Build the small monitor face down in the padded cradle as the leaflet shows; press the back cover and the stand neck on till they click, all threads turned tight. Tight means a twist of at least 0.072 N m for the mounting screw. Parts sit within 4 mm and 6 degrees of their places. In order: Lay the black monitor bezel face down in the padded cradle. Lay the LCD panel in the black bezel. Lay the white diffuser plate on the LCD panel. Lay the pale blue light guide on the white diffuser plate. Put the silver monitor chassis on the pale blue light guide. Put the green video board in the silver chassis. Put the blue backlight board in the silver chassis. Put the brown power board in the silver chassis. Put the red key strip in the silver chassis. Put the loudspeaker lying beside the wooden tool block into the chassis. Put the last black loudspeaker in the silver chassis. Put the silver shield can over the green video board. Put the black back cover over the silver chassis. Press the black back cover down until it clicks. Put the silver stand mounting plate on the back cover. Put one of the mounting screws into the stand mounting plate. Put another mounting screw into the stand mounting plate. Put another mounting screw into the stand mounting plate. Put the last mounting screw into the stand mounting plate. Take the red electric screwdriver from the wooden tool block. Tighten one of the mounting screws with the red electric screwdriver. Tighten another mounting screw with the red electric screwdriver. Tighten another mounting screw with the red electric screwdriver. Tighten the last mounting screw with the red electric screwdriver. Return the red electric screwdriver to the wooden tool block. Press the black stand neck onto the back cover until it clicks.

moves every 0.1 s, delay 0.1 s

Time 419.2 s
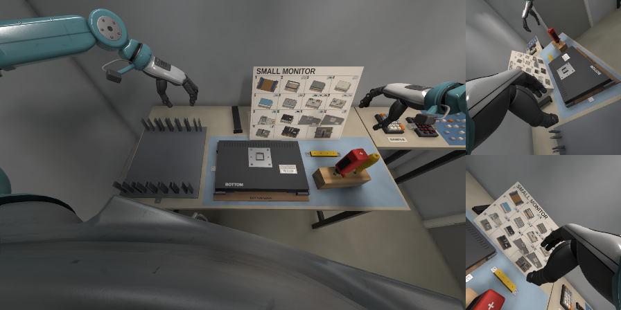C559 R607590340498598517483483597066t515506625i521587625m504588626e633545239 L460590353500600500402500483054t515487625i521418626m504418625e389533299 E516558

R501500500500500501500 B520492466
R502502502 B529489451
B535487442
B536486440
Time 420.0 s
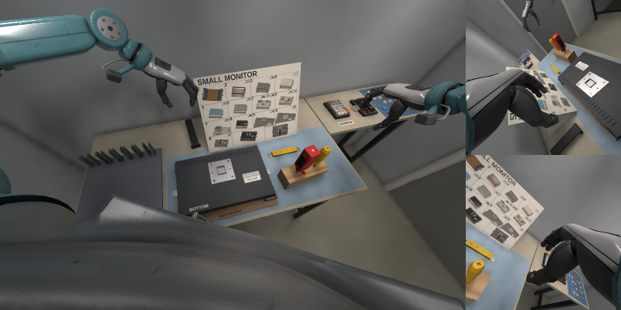C559 R606590339496598517483482597066t515506625i521587625m504587626e631545238 L460590353500600500402500483054t515487625i521418626m504418625e387533297 E516558

hold
hold
hold
hold
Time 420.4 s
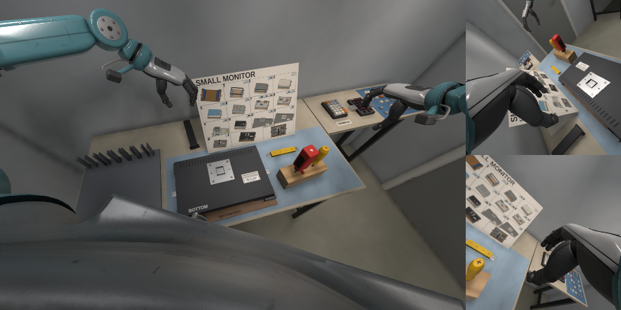C559 R607590340497598517483482597066t515506625i521587625m504587626e633545239 L460590353500600500402500483054t515487625i521418626m504418625e389533299 E516558

hold
hold
hold
hold
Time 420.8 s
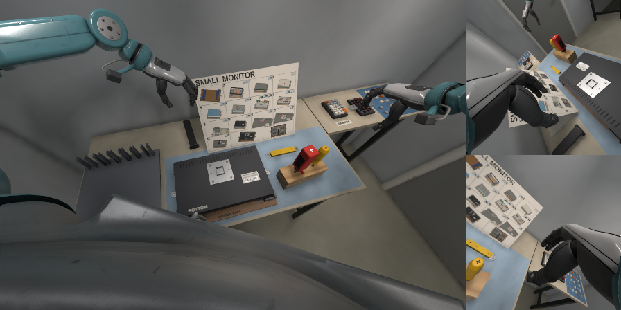C559 R607590340497598517483482597066t515506625i521587625m504587626e633545239 L460590353500600500402500483054t515487625i521418626m504418625e389533299 E516558

hold
R500503500e500506500 L500503500e499507500
R500508500e500515500 L500508500e499518500
R500515500e500524501 L500515500e498528500
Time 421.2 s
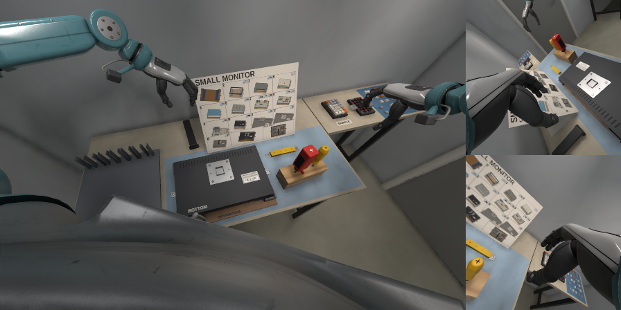C559 R607590340497598517483482597066t515506625i521587625m504588626e633545239 L460590353500600500402500483054t515487625i521418626m504418625e389533299 E516558

R500520501e500530501 L500520501e498533501
R500525500e500533501 L500525500e499536501
R500527500e500532501 L500527500e499534501
R500527500e500529501 L500526500e499531501
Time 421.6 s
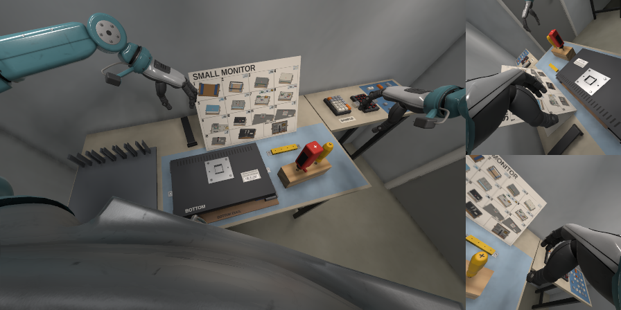C559 R606591338497598517483483597066t515506625i521587625m504587626e632549237 L460592351500600500402500483054t515487625i521418626m504418625e388538297 E516558

R500522500e501526501 L500522500e499527501
R500520500e501525501 L500520500499500500500e499526502
R501521500499500500500e501525501 L500521500e499526502
R500521500e501525502 L500521500e499526502
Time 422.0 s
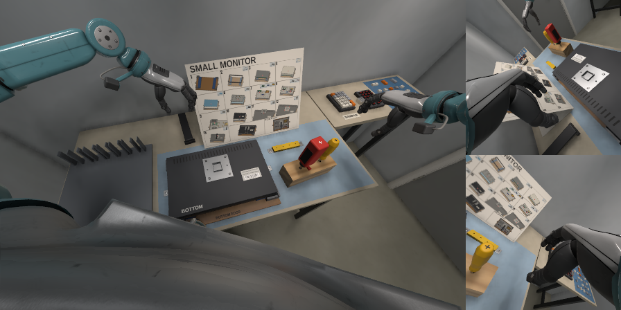C559 R605592336497598517483483597066t515506625i521587625m504587626e632552235 L459592349500600499402500483054t515487625i521418626m504418625e387541295 E516558

R500521501e502525501 L500521501e499526501
R500522500e502526501 L500521500e499526501
R500522500e502526500 L500521500e499526501
R500521500e502525501 L500521500e499526501
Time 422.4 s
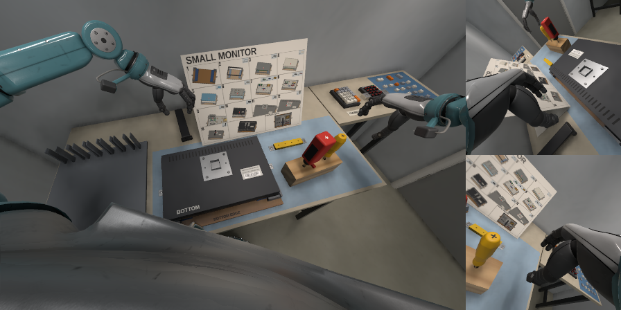C559 R605592333497599516483483597066t515506625i521587625m504587626e632553232 L458592346500600499402500483054t515487625i521418626m504418625e385543293 E516558

R500520500e502524501 L500521500e499525501
R500519500e502524501 L500520500e499524501
R500519500e502524501 L500519500e499524501
R500519500e502524501 L500519500e499525501
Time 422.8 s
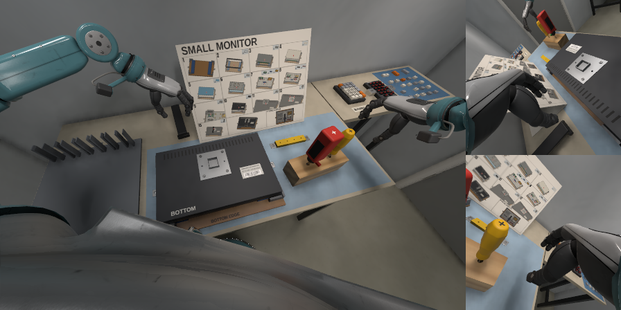C559 R604592330497599517483483597066t515506625i521587625m504588626e632555230 L457592343500600499402500483054t515487625i521418626m504418625e384545291 E516558

R500520500e502525500 L500520500e498525501
R500517500e502525500 L500518500e498525501
R500513499501500500500e502523501 L500513499501500500500e498523501
Re501515500 Le499516500
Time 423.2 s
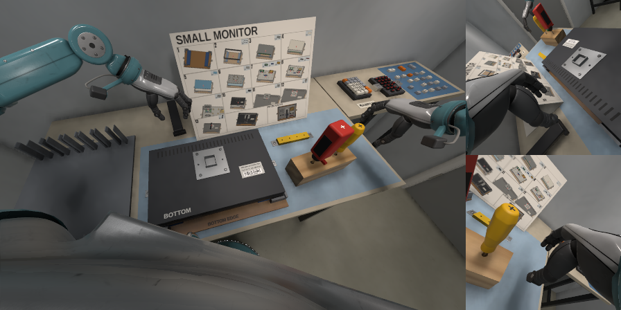C559 R603591326497599517483483597066t515506625i521587625m504588626e631556227 L456591339500600500402500483054t515487625i521418626m504418625e382547288 E516558

hold
hold
hold
hold
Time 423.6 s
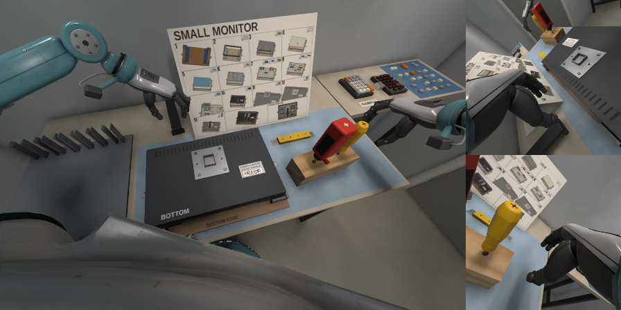C559 R603589325497598518483482597066t515506625i521587625m504587626e632558226 L456589339500600500402500483054t515487625i521418626m504418625e382549287 E516558

hold
L490505502500499500500
L478510506500498500500
L466516513500496500500
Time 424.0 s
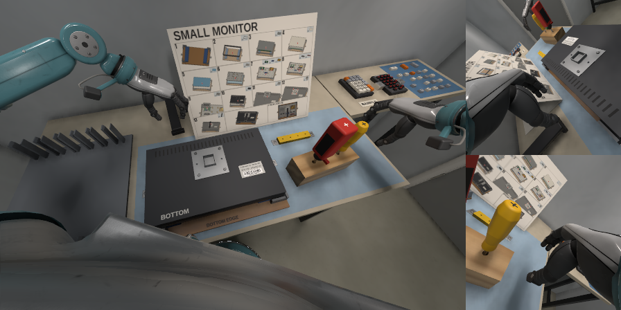C559 R603589325497598517483482597066t515506625i521587625m504588626e631558226 L453591339500600500402500482054t515487625i521418626m504418625e381548286 E516558

L461519523500494500500
L468518539500494500500
L480515553500494500500
L489512562500494501500
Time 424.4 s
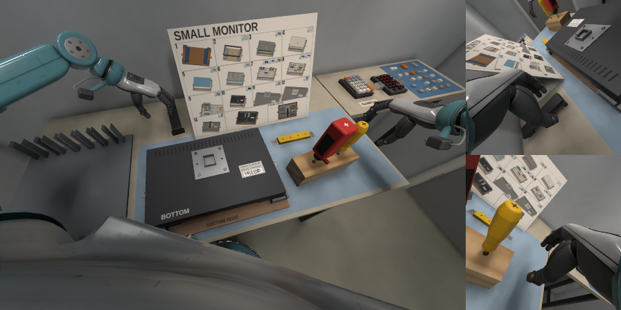C559 R603589325497598517483482597066t515506625i521587625m504587626e632558226 L440598351501600500403501474054t515487625i521418626m504418625e381549285 E516558

L492511564500493501500
L494510560500494501500
L495511553501495501500
L497511536501497501500
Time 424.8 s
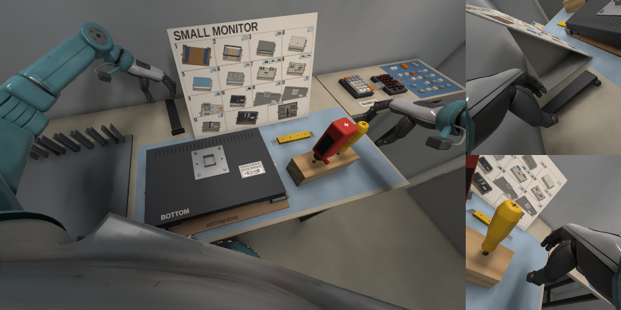C559 R603589325497598517483482597066t515506625i521587625m504587626e632558226 L436603377501600499406500466054t515487625i521418626m504418625e397556301 E516558

L499511518
L500508506501499501500
hold
hold
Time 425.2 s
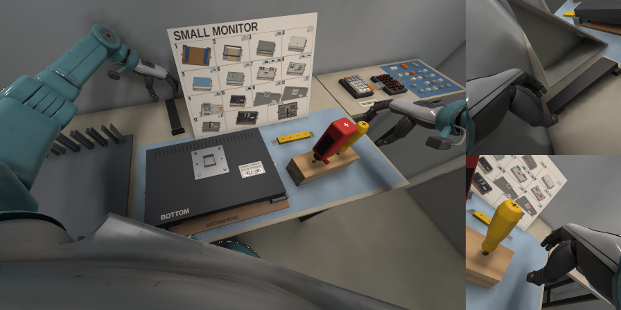C559 R603589325497598517483482597066t515506625i521587625m504587626e632558226 L435607384500600499407500464054t515487625i521418626m504418625e407557308 E516558

hold
L503507500
L506514500500500501500
L505517501
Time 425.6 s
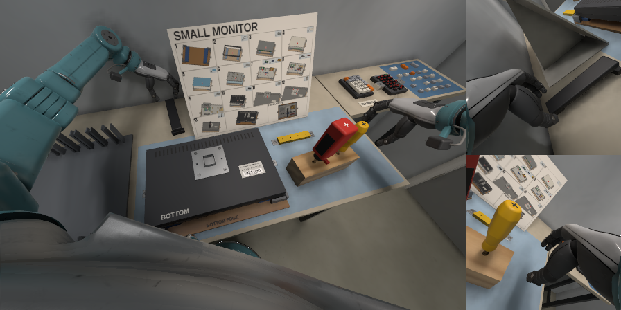C559 R603589325497598517483482597066t515506625i521587625m504587626e632558226 L436609384500600500407500464054t515487625i521418626m504418625e407557308 E516558

L502515501
L501511500
L500508499
L500505500
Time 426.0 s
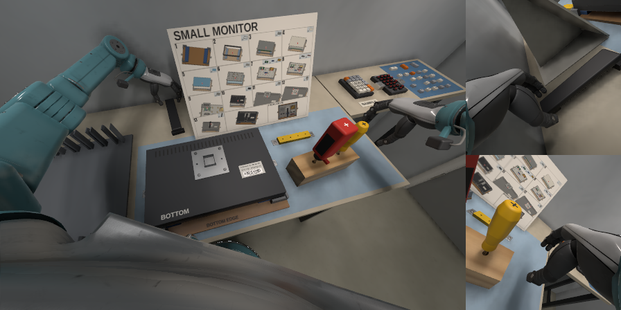C559 R603589325497598517483482597066t515506625i521587625m504587626e632558226 L437614384499600500407499464054t515487625i521418626m504418625e409559308 E516558

hold
hold
Lt500498500i500503500m500503500
Lt500495500i500505500m500505500
Li500505500
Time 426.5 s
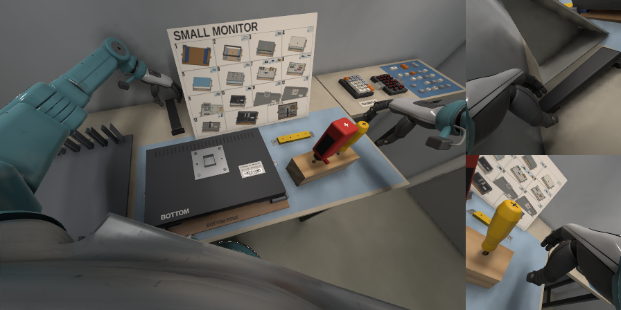C559 R603589325497598517483482597066t515506625i521587625m504587626e632558226 L437615384499600500407499464053t515487625i521419626m504419625e410560308 E516558

Lt500495500i500505500m500505500
Lt500496500i500505500m500505500
Lt500496500i500506500m500505500
Lt500496500i500506500m500505500
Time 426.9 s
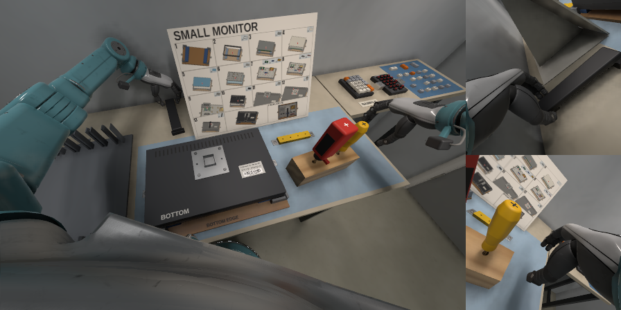C559 R603589325497598517483482597066t515506625i521587625m504588626e632558226 L437615384499600500407499464042t515482625i521425626m504425625e410560308 E516558

Lt500496500i500506500m500505500
Lt500495500i500506500m500505500
Lt500500499i500501500m500502500
Lt500490498i500506498m500502499
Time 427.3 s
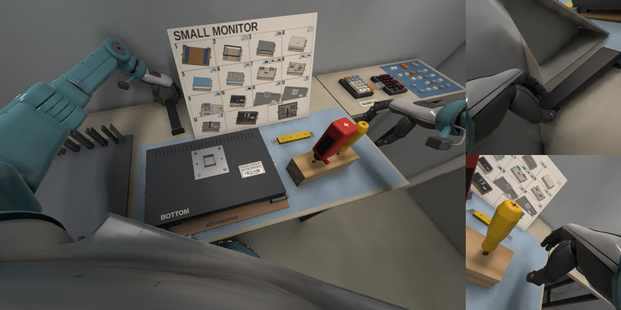C559 R603589325497598517483482597066t515506625i521587625m504588626e632558226 L437615384499600500407499464033t515479625i521431626m504431626e410560308 E516558

Lt501480495i499512496m500505498
Lt502472492i499517495m500508497
hold
Li500518495m501509497
hold
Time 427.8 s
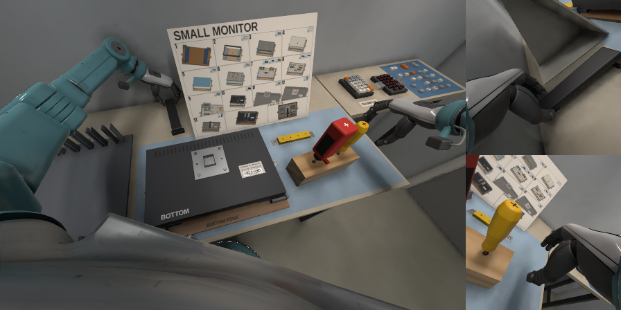C559 R603589325497598517483482597066t515506625i521587625m504587626e632558226 L437615384499600500407499464030t515477624i521432625m504431625e410560308 E516558

hold
L500488500
L500475500e491488499
L500459500500501500500
